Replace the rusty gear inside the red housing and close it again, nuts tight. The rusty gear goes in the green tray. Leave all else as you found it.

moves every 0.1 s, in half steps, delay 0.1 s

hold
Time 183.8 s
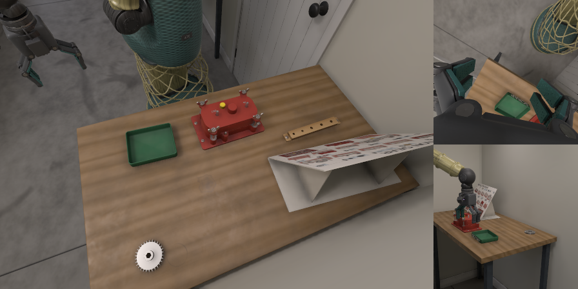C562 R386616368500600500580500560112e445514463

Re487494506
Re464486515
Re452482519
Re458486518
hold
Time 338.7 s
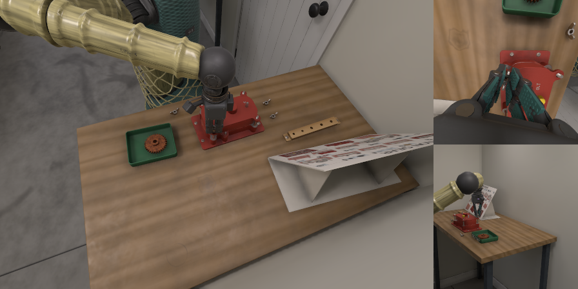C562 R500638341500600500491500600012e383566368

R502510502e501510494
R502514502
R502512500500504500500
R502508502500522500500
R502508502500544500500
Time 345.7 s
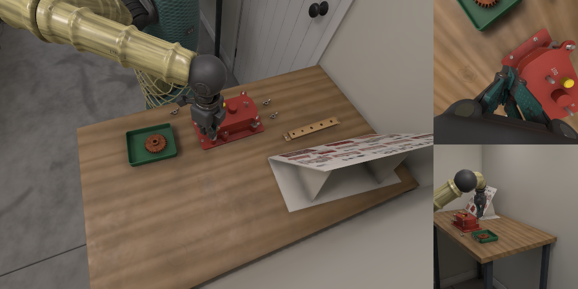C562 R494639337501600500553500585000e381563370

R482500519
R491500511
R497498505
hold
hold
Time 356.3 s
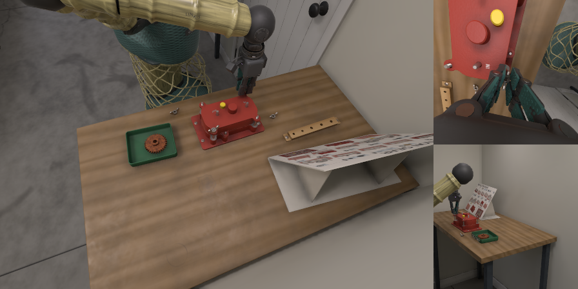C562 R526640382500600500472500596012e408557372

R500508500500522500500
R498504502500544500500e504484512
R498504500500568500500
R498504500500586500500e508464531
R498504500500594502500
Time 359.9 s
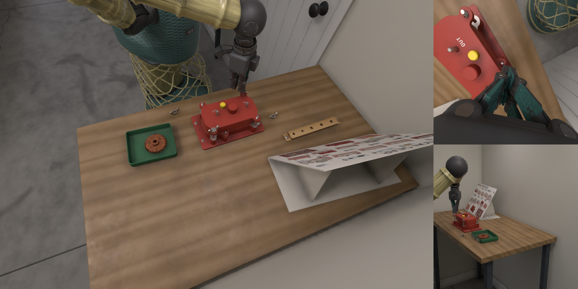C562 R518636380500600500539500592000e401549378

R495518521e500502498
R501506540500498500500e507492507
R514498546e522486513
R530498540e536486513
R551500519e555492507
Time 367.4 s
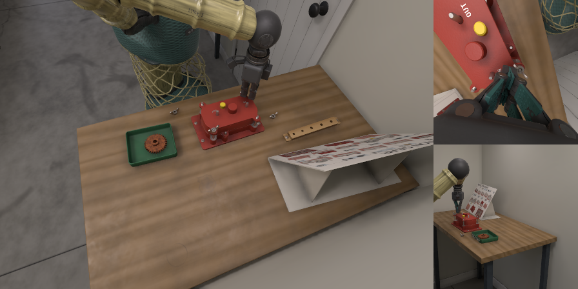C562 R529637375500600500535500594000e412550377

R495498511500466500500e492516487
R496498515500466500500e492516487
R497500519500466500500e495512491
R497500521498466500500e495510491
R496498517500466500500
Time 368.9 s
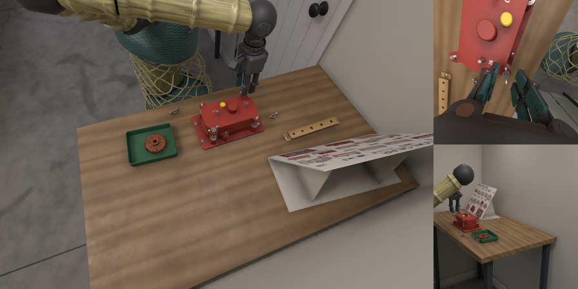C562 R526636382500600500460500592034e408558371

R500510500500476500500
R500520500500472500500
R500526502500472500500
R500522502500472500500
R500514500500476500500
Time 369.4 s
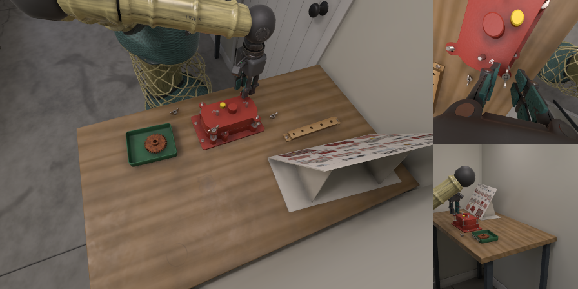C562 R526640382500600500441500581034e408562368

R500506500500484500500e499514490
hold
hold
R500500502500500500466
hold
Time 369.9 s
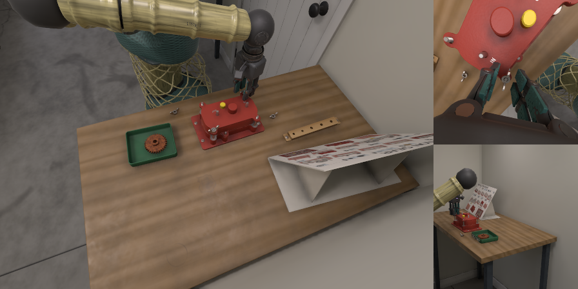C562 R526642382500600500433500575034e408563367

R500500500
hold
R500500500500504500500
R500498500500520500500
R500498500500540500500
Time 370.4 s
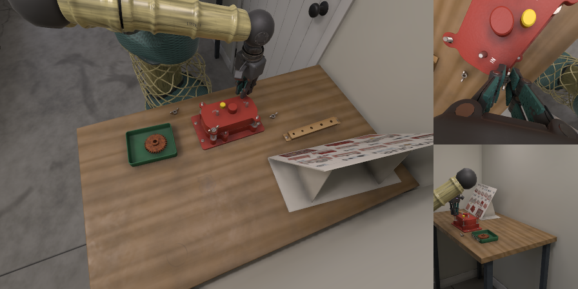C562 R526642382500600500434500575012e408563367

R500498500500562500500e502476516
R500498500500578500500
R500498500500584500500e508466525
R500498500500582502500
R500498500500562502500
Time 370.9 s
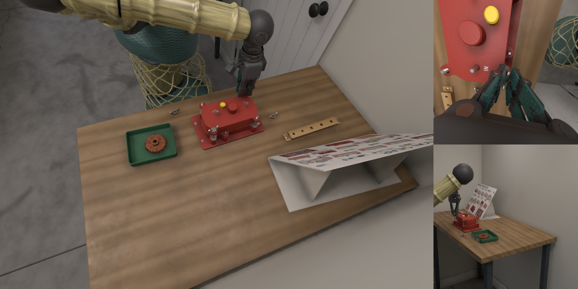C562 R526642382500600500494500600012e410555373

R500498500500544500500
R500498500500542500500e504484516
R500498500500550500500
R500498502500554500500e507476521
R500498502500554500500
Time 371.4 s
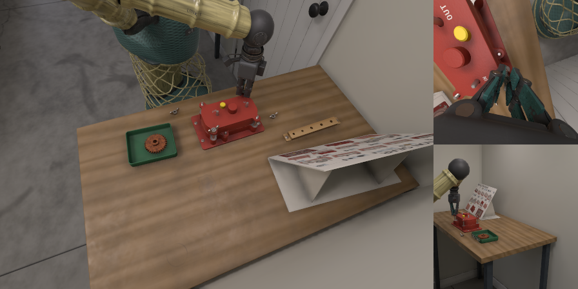C562 R526642382500600500535500594012e411550377

R500498502500548502500
R500498500500536502500
R500498500500522500500e503492508
R502498502
hold
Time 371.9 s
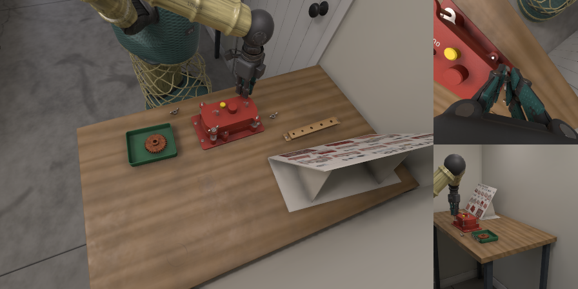C562 R526642382500600500563500578012e412545381

hold
R502498502500506500521
hold
hold
hold
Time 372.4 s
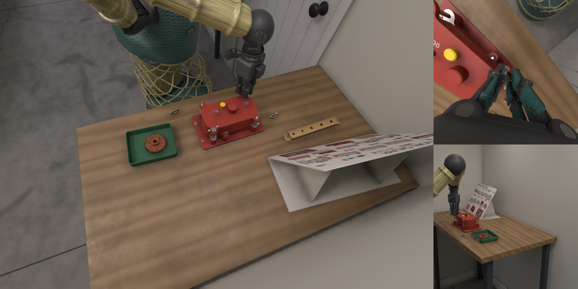C562 R526642382500600500564500576026e412545382

hold
R498500500
hold
hold
hold
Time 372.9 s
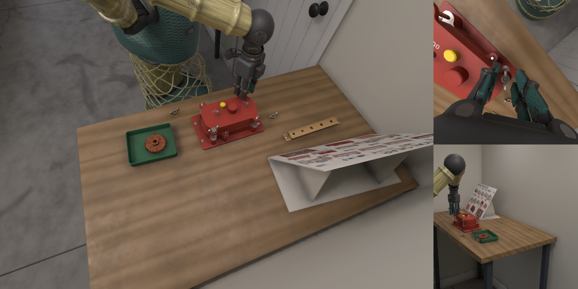C562 R526642382500600500565500576034e412545382

R500486500
R502472500
R508462499500494500500
R516464496500488500500e506504499
R525476492500476500500e515512490
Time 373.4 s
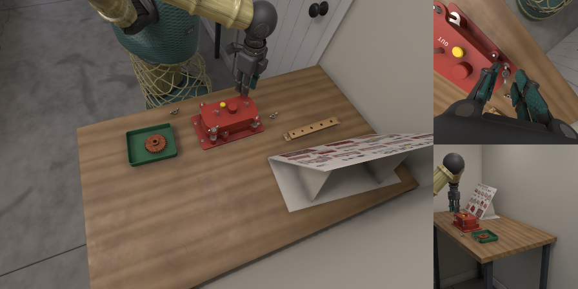C562 R527636382500600500563500577034e412544383

R535488489500468500500e526518484
R543498486500464500500e538520483
R550502483500462500500e544522484
R554502482498462500500e548524485
R554506482498464500500
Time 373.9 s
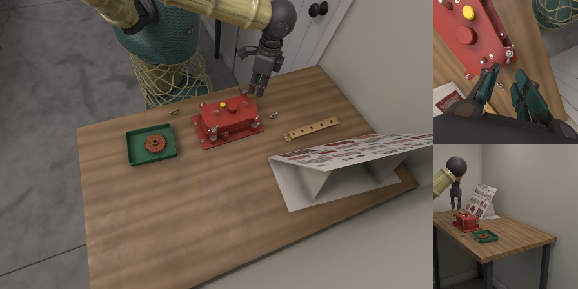C562 R538633378500600500536500593034e419548379

R548514485500464500500
R543522486500464498500
R539534489500464498500
R533544489500462498500e533536479
R529550492500462500500e529540478
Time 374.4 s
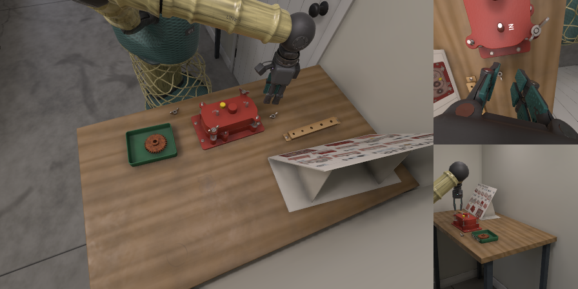C562 R551641374500600500499500600034e433558374

R523552493498464500500e526538480
R521548493498464498500
R517540494500464498500
R513534494500464498500
R512528496500464500500
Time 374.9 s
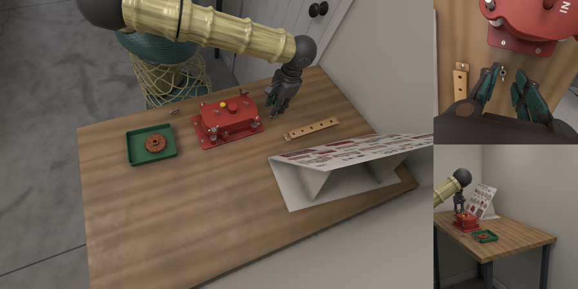C562 R557653372500600500465500594034e439567370

R508518499500464500500e506524487
R504510499500466500500e500522486
R502504500500478498500
hold
R500500502
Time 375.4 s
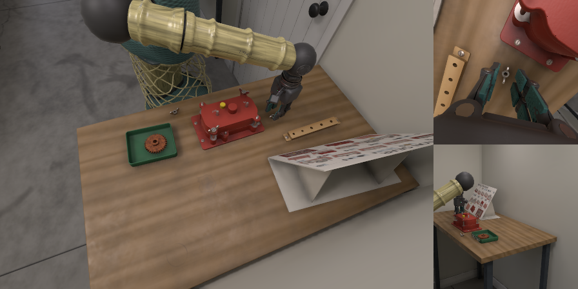C562 R558656371500600500444500583034e440571367

hold
hold
hold
R500512500
R500524500
R500532500
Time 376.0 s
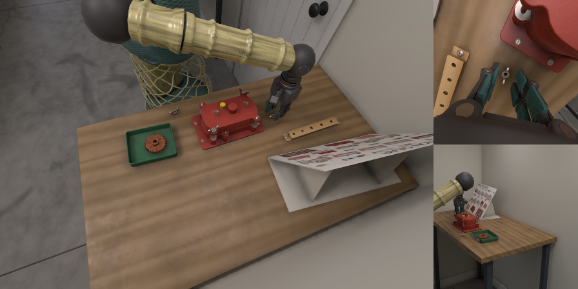C562 R558658371500600500444500583034e440572367

R500530500
R500516500
R502504500
hold
R500500502500500500466
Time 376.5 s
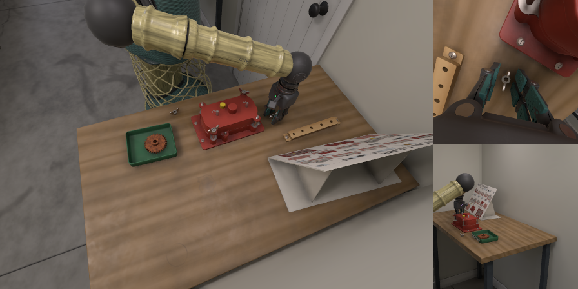C562 R558662371500600500444500583034e441573366

hold
hold
R500498500
hold
hold
hold
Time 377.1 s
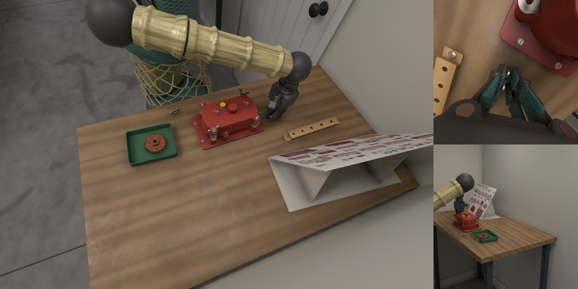C562 R558662371500600500444500583012e441573366

hold
R500488500
R500472500
R495448497498498500500e488486504
R489428493498496502500e478482505
R480414487500494502500
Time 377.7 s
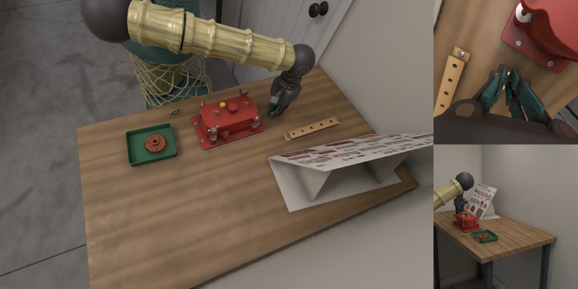C562 R557652370500600499443501582012e439570367

R475410483500492500500
R466418476500490500500
R457432468500490502500e453490494
R443458455500490502500
R437484450500490500500
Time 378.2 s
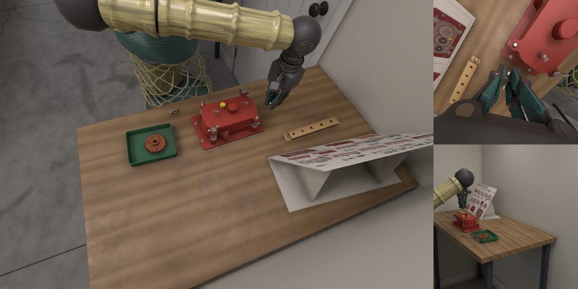C562 R546633362500600500436500577012e426565367

R444506457500492500500
R460518471500494502500
R480524485500496502500e480518489
R493524495
R498514498
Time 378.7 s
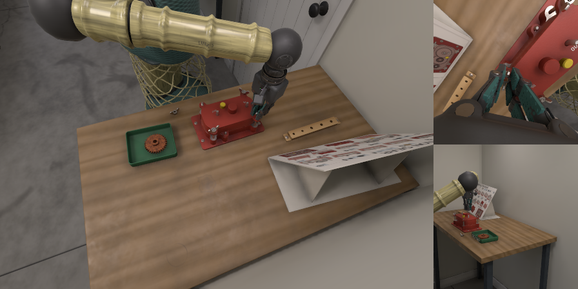C562 R537637355500600500432500573012e417568364

hold
hold
R500506502
R500512502
R502514502
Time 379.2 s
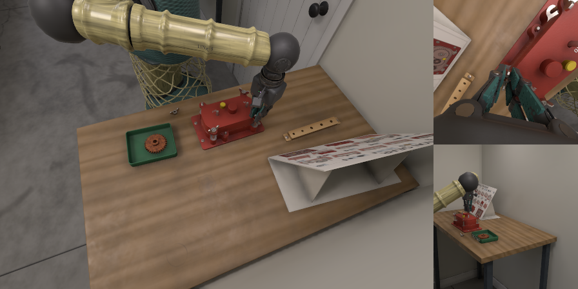C562 R537639355500600500432500574012e417570364

R502512502500504500500
R500508502500522500500
R500504502500544500500e501490506
R500504502500568500500
R500504502500586500500e506474517
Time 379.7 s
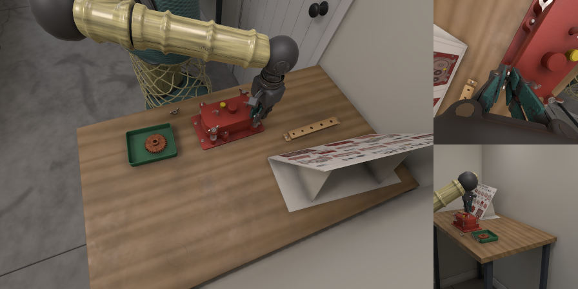C562 R537640355500600500450500587012e418568364

R500504502500594500500
R500504502500594500500e509470521
R500504502500594500500
R500504502502592500500
R500504502502578502500e511472521
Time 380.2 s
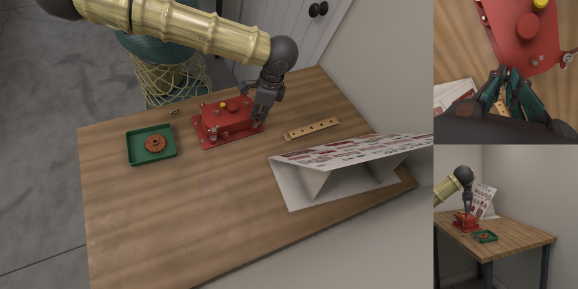C562 R537640355500600499534500594012e419560370

R500504502500558502500
R500504502500532500500
R500504500500512500500
R500504502
hold
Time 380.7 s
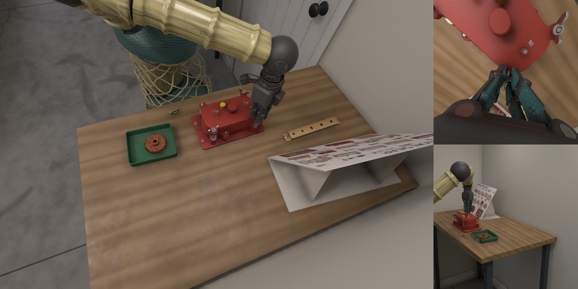C562 R537640355500600500565500576012e421555374

R500504500500500500522
hold
hold
hold
hold
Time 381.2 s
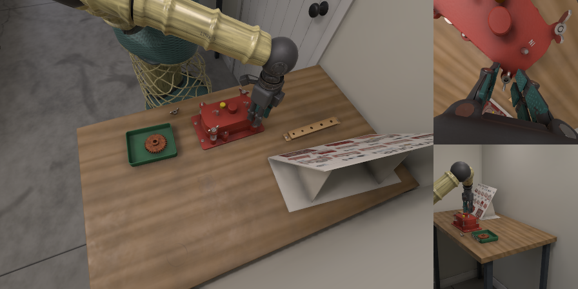C562 R537641355500600500565500576034e421555374

hold
hold
R500496502500486500500
R500492502500470500500e495514491
R500486500500466500500e492514489
R500480500500466500500e493510491
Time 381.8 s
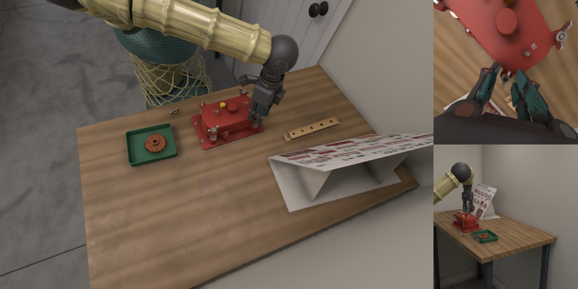C562 R537640355500600500554500584034e421556373

R500476500500466500500e493506493
R498476500500466500466e493508495
R495484497500466500500e491510493
R491492493500466500500e488512489
R484496488500466500500e482514486
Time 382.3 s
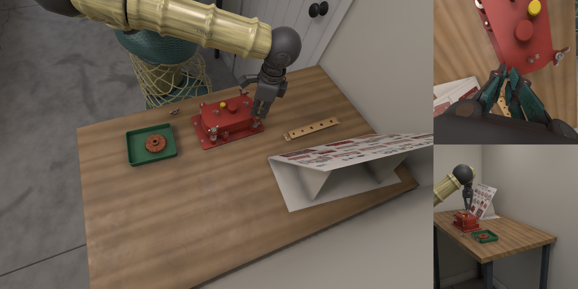C562 R536635354500600500524500597000e418559371

R479500483500466500500e478518485
R477502483500466500500e478520485
R480506485500468500500e480518487
R486516488498478500500e486516488
R487524494498488500500
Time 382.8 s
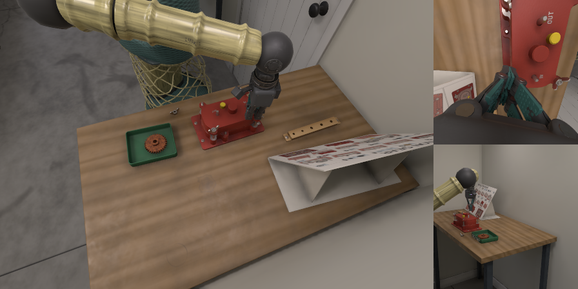C562 R531635350500600500494500600000e412563367

R486518516
R483506537
R493498549
R511498549
R540500539e537492507
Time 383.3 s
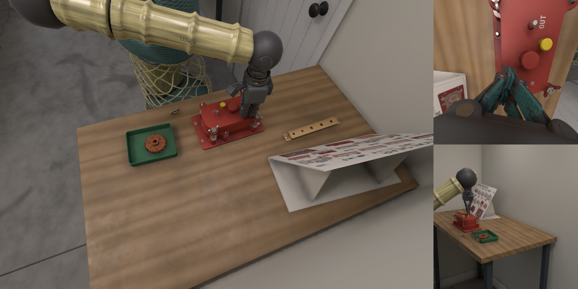C562 R528639357500600499490501600000e409563367

R562500526e561498506
R574500512
R572500498
R552500479
R529500460
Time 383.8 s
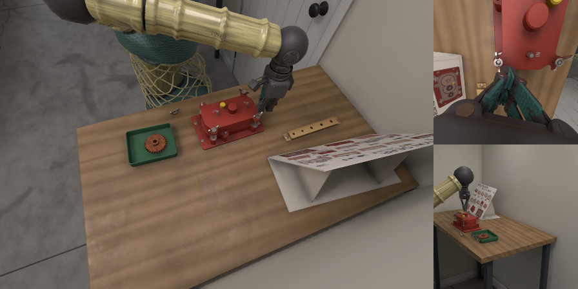C562 R545639360500600499490500600000e426562370

R509500450
R491502451500500500500e492518487
R463502463e464514485
R438500476e440506486
R426498490
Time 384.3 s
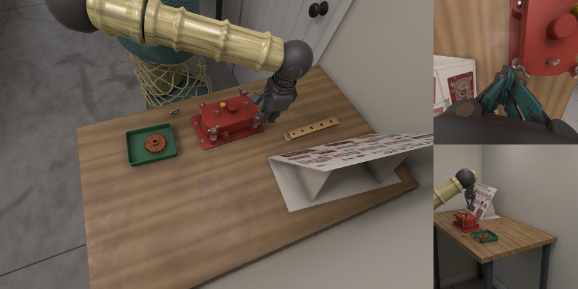C562 R542639350500600500491500600000e425565367

R426498504
R447498525
R469500541
R493498549e490494503
R511498551
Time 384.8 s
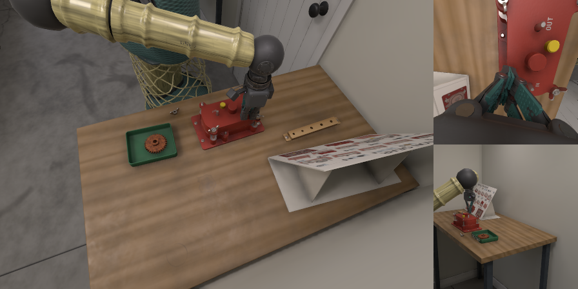C562 R528639354500600499491501600000e409564367

R538498541
R562500526
R576500512
R574502498e571508504
R554500479
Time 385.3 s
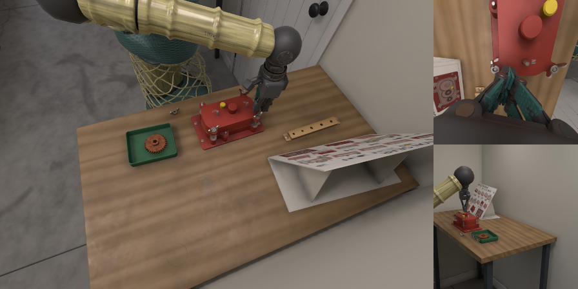C562 R541639361499600500491500600000e420561369

R531500461
R508500453
R489502451
R462500461e462512485
R440498476
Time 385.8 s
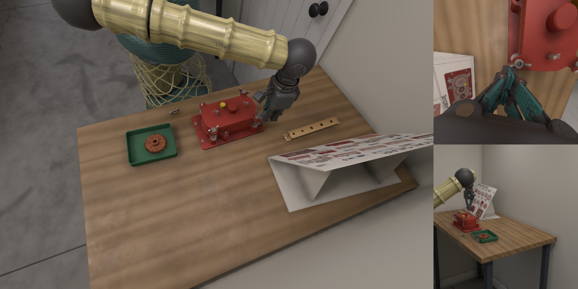C562 R545639351500600500491500600000e428564368

R434498491
R441500500
R460500505
R474500504
hold
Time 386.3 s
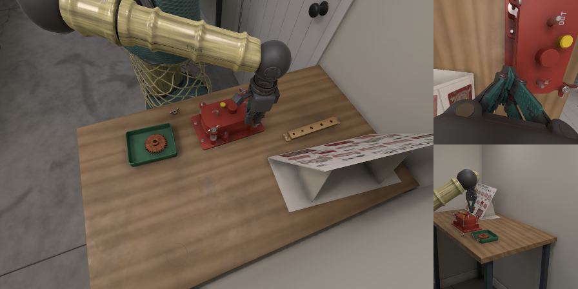C562 R531639349500600500491500600000e413565366

R496498501
R500498502
hold
R501498504
R497500510
R497500519
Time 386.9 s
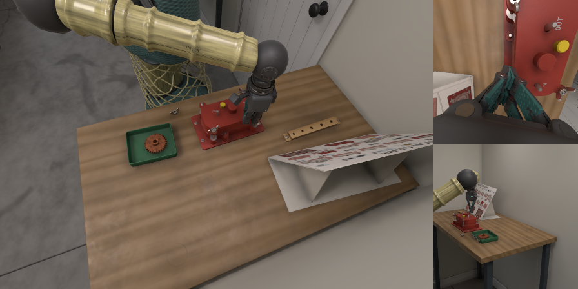C562 R530639349500600500491500600000e411565366

R491498525
R492498529e486500500
R498498541
R510500547
R538500541
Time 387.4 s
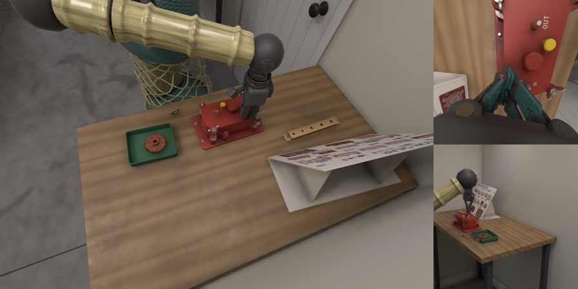C562 R528639356500600499491501600000e409564367

R560500526
R574500510e570502507
R572500496e569510503
R551500477
R529500462
